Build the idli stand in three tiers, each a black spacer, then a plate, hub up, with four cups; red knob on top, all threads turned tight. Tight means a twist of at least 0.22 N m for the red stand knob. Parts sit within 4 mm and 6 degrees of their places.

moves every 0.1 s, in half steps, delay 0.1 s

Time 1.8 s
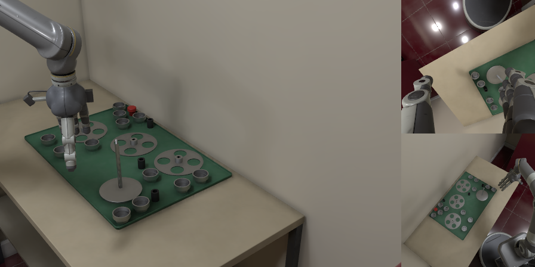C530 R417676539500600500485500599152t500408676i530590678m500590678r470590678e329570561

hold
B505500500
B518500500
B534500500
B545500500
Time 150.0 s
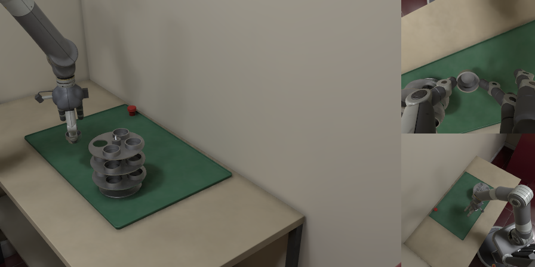C530 R396712625500600502478498597047t500463676i530603673m500534678r470604673e345566586

R560436441500514500500
R563438438498514501500
R563448438498516501500
R563460438498514501500
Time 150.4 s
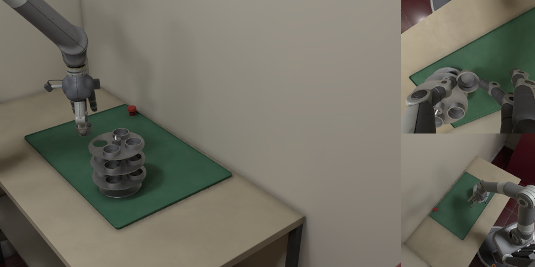C530 R409698611500600503488497599047t500463676i530599675m500534678r470605673e342564579

R555488444500512500500
R542516459500510500500
R525530478
R510530491498504499500
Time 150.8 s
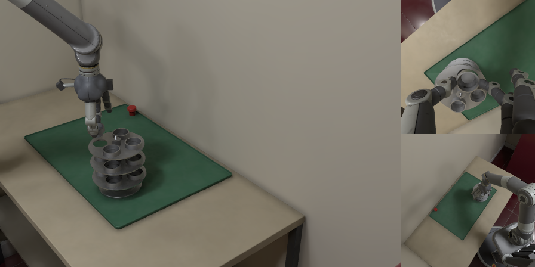C530 R420698601499600503497497600047t500463676i530599675m500534678r470605672e348567577

R501518498
hold
R500500500
hold
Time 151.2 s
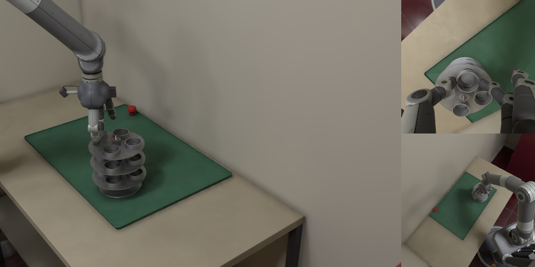C530 R421701600500600502498498600047t500463676i530599675m500534678r470605672e349568577

hold
R501502502
R501504502
R501512502
R498518501
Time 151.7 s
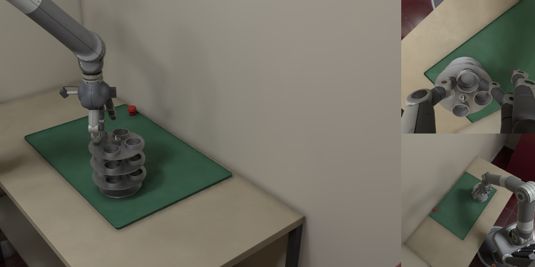C530 R421702600500600502498498600047t500463676i530599675m500534678r470605672e350568577

R498518501
R500514500499500498500
R500508500
hold
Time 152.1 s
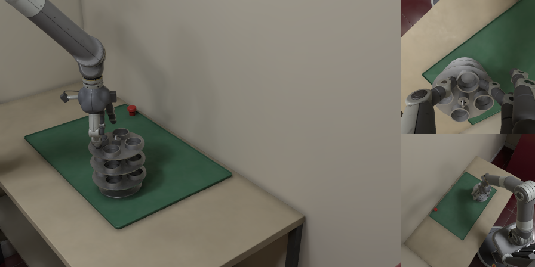C530 R421705600501600501498499600047t500463676i530599675m500534678r470605672e351569578

hold
R500500500t500511498m500483496r500502498
R500502500t500504499m500494499r500501499
Rt500499500m500501500r500501500
R500496500t500498500m500502500
R499474504500498500500t500497500m500503500
